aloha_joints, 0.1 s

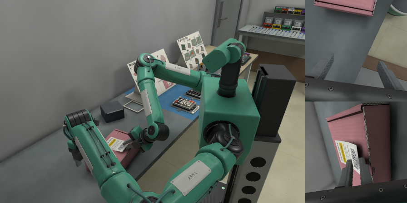R joints 112 -11 -107 109 -113 99 45, 475 119 99, 74 -20 -64, -62 17 -77, 14. L joints 108 60 -93 104 102 -100 -61, 552 345 179, 0 0 -100, -96 28 1, 90. Torso joints 474. Base. Camera 215 869 812, 15 -84 -52, -98 -18 0
[1.893, 1.044, -1.631, 1.815, 1.780, -1.747, -1.072, 0.82, 1.948, -0.192, -1.867, 1.907, -1.964, 1.726, 0.784, 0.13, 0.474, 0.000, 0.000, 0.000]

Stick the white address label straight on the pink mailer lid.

[1.893, 1.043, -1.631, 1.815, 1.780, -1.747, -1.072, 0.82, 1.949, -0.216, -1.850, 1.922, -1.946, 1.752, 0.814, 0.13, 0.474, 0.000, 0.000, 0.000]
